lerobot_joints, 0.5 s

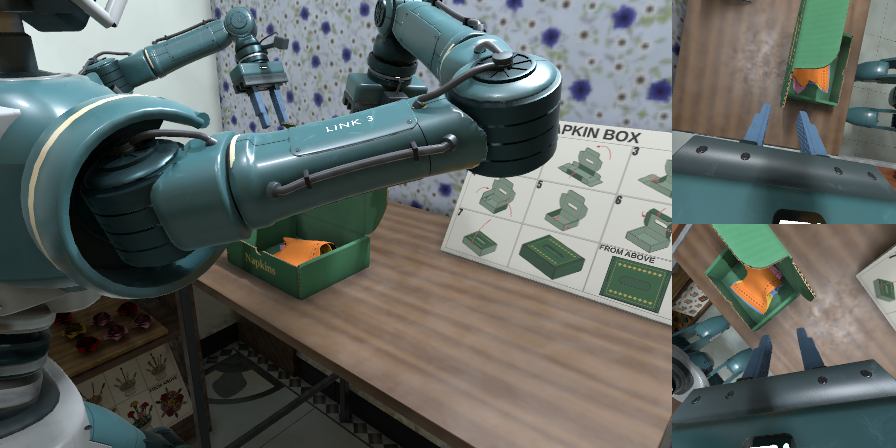R joints 108 48 -84 102 112 -88 -4, 450 -150 246, 8 30 -95, 88 -46 -7, 36. L joints 101 42 -78 77 115 -94 -51, 526 181 252, 0 -44 -90, -100 2 -1, 37. Torso joints 330. Base. Camera -130 -625 421, 67 64 -37, 69 -73 -1
{"right_j1.pos": 108.1, "right_j2.pos": 47.6, "right_j3.pos": -84.3, "right_j4.pos": 101.9, "right_j5.pos": 112.1, "right_j6.pos": -88.5, "right_j7.pos": -3.8, "right_grip.pos": 33, "left_j1.pos": 100.6, "left_j2.pos": 42.1, "left_j3.pos": -78.0, "left_j4.pos": 76.9, "left_j5.pos": 114.6, "left_j6.pos": -94.0, "left_j7.pos": -50.7, "left_grip.pos": 33, "t1.pos": 330.0, "forward.pos": 0.0, "left.pos": 0.0, "turn_left.pos": 0.0}

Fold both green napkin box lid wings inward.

{"right_j1.pos": 104.8, "right_j2.pos": 43.3, "right_j3.pos": -82.0, "right_j4.pos": 86.8, "right_j5.pos": 115.3, "right_j6.pos": -90.1, "right_j7.pos": -33.4, "right_grip.pos": 33, "left_j1.pos": 100.6, "left_j2.pos": 42.1, "left_j3.pos": -78.0, "left_j4.pos": 76.9, "left_j5.pos": 114.6, "left_j6.pos": -94.1, "left_j7.pos": -50.7, "left_grip.pos": 33, "t1.pos": 329.9, "forward.pos": 0.0, "left.pos": 0.0, "turn_left.pos": 0.0}
